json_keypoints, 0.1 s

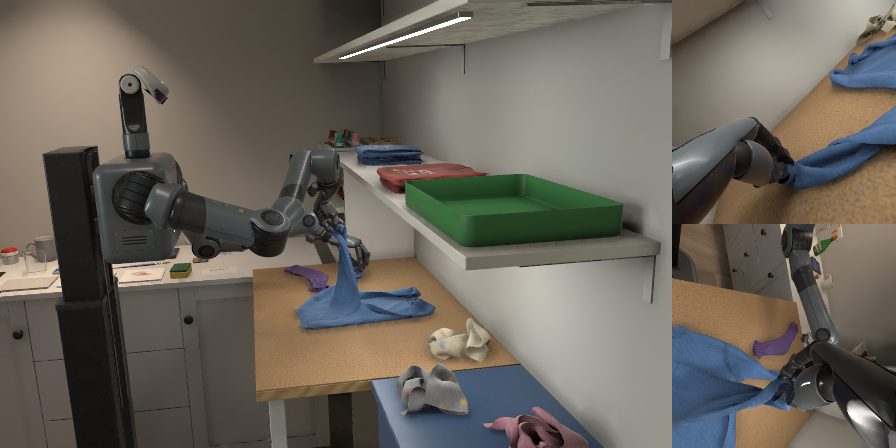R 575 101 1057, 49 -3 -87, -44 85 -28, 0, tips 18 54 120, 25 68 124, 6 64 124, -14 63 121. L 668 321 864, 28 -9 -95, -90 32 -30, 0, tips 12 -49 122, 24 -57 126, 6 -66 123, -13 -55 121. Base. Camera 320 -1634 1463, 14 97 -22, 99 -15 -4
{"right": {"points": [516.1, 105.4, 1161.3, 579.6, 92.7, 1059.7, 570.8, 109.8, 1054.1], "thumb": [17.9, 54.0, 119.6], "index": [25.4, 67.7, 124.0], "middle": [5.6, 63.9, 123.5], "ring": [-14.0, 63.0, 120.9]}, "left": {"points": [633.9, 332.6, 978.0, 658.9, 324.4, 860.5, 676.9, 318.1, 866.5], "thumb": [11.9, -49.2, 121.8], "index": [24.4, -57.2, 126.4], "middle": [5.6, -66.1, 123.2], "ring": [-13.3, -55.0, 120.6]}, "base": [0.0, 0.0, 0.000]}

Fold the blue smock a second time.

{"right": {"points": [519.4, 103.9, 1151.8, 585.2, 90.9, 1051.8, 576.3, 107.7, 1045.7], "thumb": [20.5, 71.5, 109.7], "index": [24.6, 54.0, 120.1], "middle": [5.6, 56.7, 120.9], "ring": [-13.6, 63.6, 121.0]}, "left": {"points": [634.0, 332.7, 978.0, 658.9, 324.5, 860.5, 677.0, 318.2, 866.4], "thumb": [20.9, -75.1, 107.9], "index": [22.4, -32.3, 115.4], "middle": [5.6, -61.6, 121.7], "ring": [-13.4, -54.9, 120.7]}, "base": [0.1, 0.0, 0.000]}
